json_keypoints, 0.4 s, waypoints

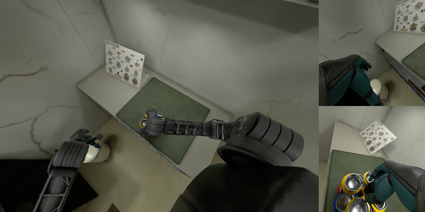R 394 -191 1012, 0 1 -100, 81 -59 -1, 37, tips 15 21 124, 24 73 126, 6 73 125, -10 39 64. L 526 103 1107, 0 0 -100, -100 0 0, 96, tips 15 12 123, 21 -106 124, 4 -106 125, -13 -107 122. Base. Camera 201 -48 1673, 29 -35 -89, -76 -65 0
{"right": {"points": [394.3, -192.1, 1132.1, 371.0, -174.3, 1012.3, 417.1, -207.9, 1012.0], "thumb": [14.7, 20.8, 124.2], "index": [24.1, 72.5, 125.6], "middle": [5.8, 73.0, 125.2], "ring": [-9.9, 39.5, 63.6]}, "left": {"points": [526.5, 102.7, 1226.7, 468.5, 102.7, 1106.7, 584.5, 102.8, 1106.7], "thumb": [15.0, 12.0, 123.1], "index": [21.1, -105.6, 124.2], "middle": [4.0, -106.2, 125.3], "ring": [-12.6, -106.9, 121.5]}, "base": [0.0, 0.0, 0.000]}

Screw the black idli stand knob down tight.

{"right": {"points": [395.1, -195.5, 1134.0, 366.3, -196.9, 1014.2, 422.4, -193.2, 1013.8], "thumb": [14.6, 20.2, 124.2], "index": [24.2, 72.5, 125.6], "middle": [6.8, 71.9, 125.2], "ring": [-9.9, 39.8, 65.5]}, "left": {"points": [526.6, 102.3, 1226.8, 468.6, 102.2, 1106.8, 584.6, 102.3, 1106.8]}, "base": [-0.2, 0.0, 0.000]}
